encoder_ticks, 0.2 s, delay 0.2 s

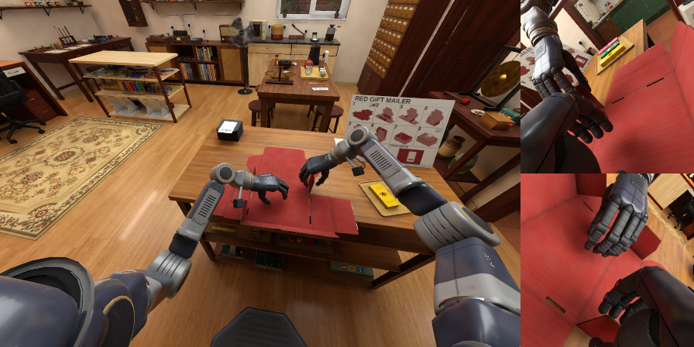R joints 26 74 -71 47 101 -81 -79, 596 -128 873, 5 1 -100, -8 100 0, 30, tips 15 24 124, 21 67 125, 4 69 125, -12 67 122, -28 69 109. L joints 20 31 -34 83 65 -73 -55, 516 9 848, 12 -35 -93, -29 89 -36, 48, tips 15 -16 124, 21 -80 125, 4 -80 125, -12 -80 122, -27 -82 109. Torso joints 529. Base. Camera 110 11 1392, 70 10 -71, 14 -99 0
2339,2889,1242,2582,3197,1122,1144,30,15,24,124,21,67,125,4,69,125,-12,67,122,-28,69,109,2277,2404,1656,2995,2790,1213,1426,48,15,-16,124,21,-80,125,4,-80,125,-12,-80,122,-27,-82,109,529,0,0,2048

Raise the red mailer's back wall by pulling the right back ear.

2337,2890,1243,2572,3198,1119,1139,17,15,30,124,21,59,125,4,63,125,-12,59,122,-28,61,109,2276,2390,1657,2973,2799,1228,1393,66,11,1,123,21,-80,125,4,-80,125,-12,-80,122,-27,-82,109,528,0,0,2048
